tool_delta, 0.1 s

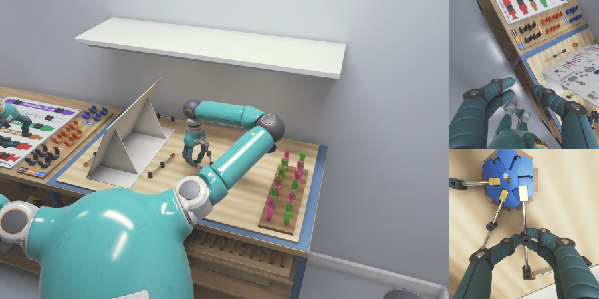R -112 902 1114, 0 100 0, -76 0 -66, 6, tips 0 -12 144, 12 11 146, -12 11 146. L -636 648 919, -8 91 40, 75 -20 62, 30, tips 0 24 146, 12 -23 147, -12 -23 147. Base. Camera 975, 0 60 80, 100 0 0

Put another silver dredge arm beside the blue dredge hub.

R504518502499500465494t500520490i500483492m500484493 L500500500500500500501t500500500i500500500m500500500
